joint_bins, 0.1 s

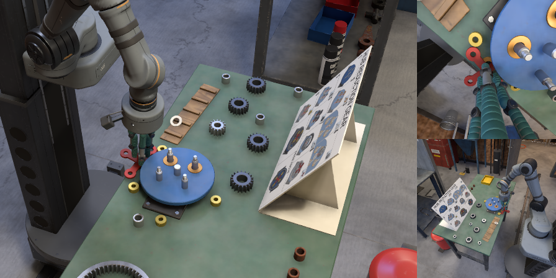R joints 75 -59 25 125 -8 43 -116, 360 -219 37, -10 6 -99, 99 -5 -10, 21. Torso joints 753. Base. Camera 854 -1175 1135, -22 68 -70, 94 34 3

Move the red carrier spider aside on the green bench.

130 129 128 129 129 124 131 25 128 128 128 128
